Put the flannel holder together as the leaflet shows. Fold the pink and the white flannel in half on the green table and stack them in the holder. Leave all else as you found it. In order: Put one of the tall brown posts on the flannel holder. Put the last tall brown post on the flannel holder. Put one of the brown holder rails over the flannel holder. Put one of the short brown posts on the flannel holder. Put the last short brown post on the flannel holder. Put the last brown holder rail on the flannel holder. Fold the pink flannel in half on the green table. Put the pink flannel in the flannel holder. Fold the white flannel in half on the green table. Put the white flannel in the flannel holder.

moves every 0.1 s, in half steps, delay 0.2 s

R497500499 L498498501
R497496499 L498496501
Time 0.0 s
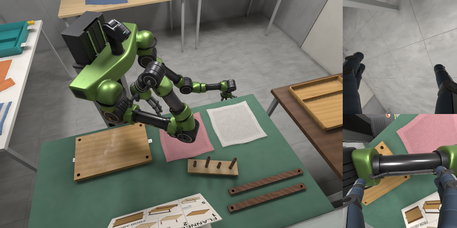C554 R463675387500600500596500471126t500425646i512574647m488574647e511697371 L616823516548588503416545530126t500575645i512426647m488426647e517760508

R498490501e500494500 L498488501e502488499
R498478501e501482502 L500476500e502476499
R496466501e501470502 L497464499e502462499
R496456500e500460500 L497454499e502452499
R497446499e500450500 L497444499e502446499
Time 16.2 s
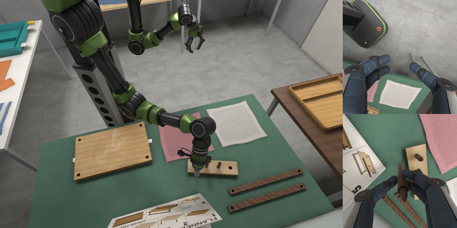C554 R518704325501600502522498598005t500489645i512511646m488511646e449664385 L530677503500600500589500546036t500527645i512474647m488475646e443669509

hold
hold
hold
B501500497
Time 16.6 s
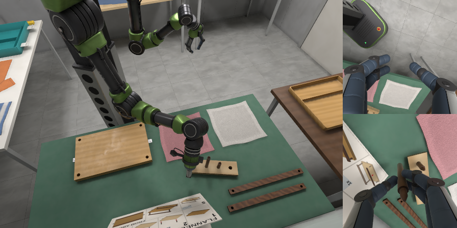C554 R513705325501600502523498597005t500489645i512511646m488511646e445666387 L530677503500600500589500546036t500527645i512474647m488475646e443669509

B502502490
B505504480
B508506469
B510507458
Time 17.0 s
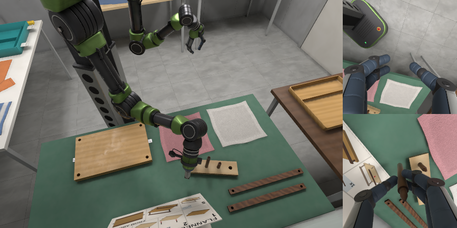C554 R510705324501600502525498597005t500489645i512511646m488511646e445666387 L531677501500600500590500544036t500527645i512474647m488475646e444669509

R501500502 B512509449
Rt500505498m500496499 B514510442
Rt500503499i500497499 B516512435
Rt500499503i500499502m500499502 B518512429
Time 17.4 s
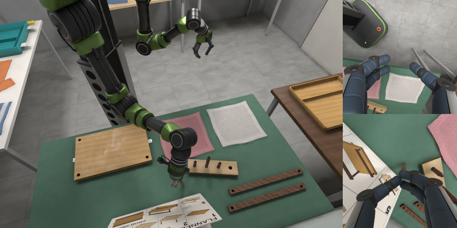C554 R497705314501600501538498592000t500495643i512506645m488506645e441666386 L542677487500600500595500531036t500527645i512474647m488475646e455669507

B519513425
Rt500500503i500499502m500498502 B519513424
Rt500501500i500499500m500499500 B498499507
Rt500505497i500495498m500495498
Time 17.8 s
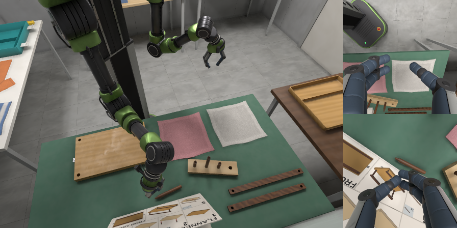C554 R472705303501600501558498582000t500494645i512506646m488506647e433666385 L554677462500600500600500510036t500527645i512474647m488475646e474669501

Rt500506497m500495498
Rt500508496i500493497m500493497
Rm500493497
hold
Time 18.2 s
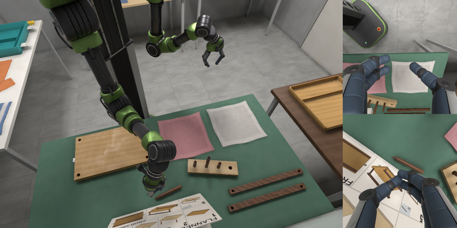C554 R476704306501600501554498584000t500496644i512504646m488504646e433666386 L550676468501600500599499514036t500527645i512474647m488474646e471669502

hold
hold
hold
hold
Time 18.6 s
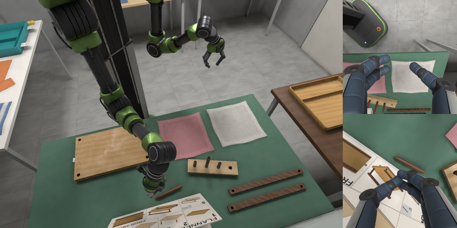C554 R478705304501600502554498584000t500496644i512504646m488503646e434666385 L553678466500600500599500514036t500527645i512474647m488474646e473669501

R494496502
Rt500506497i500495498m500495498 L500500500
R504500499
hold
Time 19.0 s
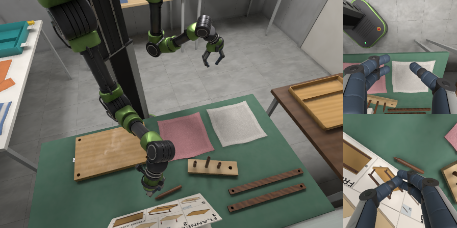C554 R476705305501600501554498584000t500496644i512504646m488503646e433666386 L551677467500600500599500514036t500527645i512474647m488474646e472669502

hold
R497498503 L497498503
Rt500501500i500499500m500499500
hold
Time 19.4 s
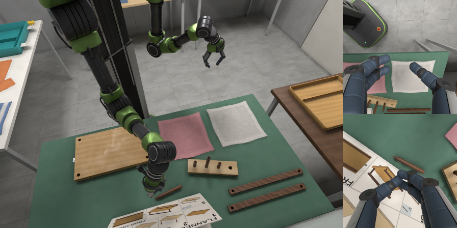C554 R477705305501600501554498584000t500496644i512504646m488504646e434666385 L552677467500600500599500514036t500527645i512474647m488474646e473669501

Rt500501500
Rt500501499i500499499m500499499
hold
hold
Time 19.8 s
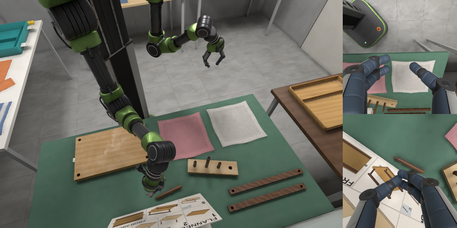C554 R477705305501600501554498584000t500495645i512505647m488504647e434666386 L552677467500600500599500514036t500527645i512474647m488474646e473669501

Rt500502499i500498499m500498499
Rt500498501i500502501m500502501
Rt500483506i500521506m500518505
Rt500454507i500545506m500545506
Rt500443503i500558501m500559501
Rt500452498i500552496m500553496
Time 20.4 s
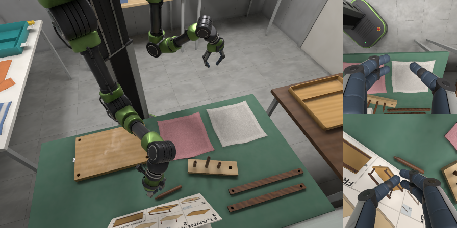C554 R477705305501600501554498584008t500487648i512513650m488512649e434666386 L552677467500600500599500514036t500527645i512474647m488474646e473669501

Rt500471495
Rt500482494i500517495m500517495
Rt500490496
Ri500502499m500502499
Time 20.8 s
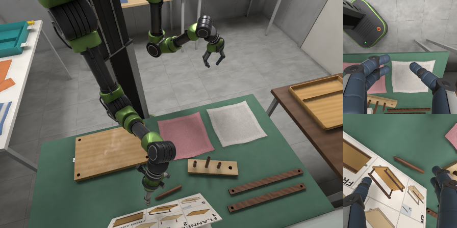C554 R477705305501600501554498584120t500433648i512570649m488569648e434666385 L552677467500600500599500514036t500527645i512474647m488474646e473669501

R501504504498492501500t500508499i500492499m500492499
R508512510496478501500t500512500i500488500m500488500
R515524516492460501500t500512500m500489500
R519534523489444500500t500511500i500490500m500489500
